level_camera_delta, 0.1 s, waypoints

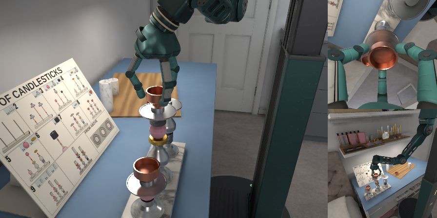R -12 256 590, 1 100 0, 99 -1 -16, 59, tips 0 -38 152, 33 19 152, -32 19 152. Base. Camera 1285, 0 45 89, 100 -1 0

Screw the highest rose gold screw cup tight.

R500500501500420500496t500502500i498499500m502499500 B500500500
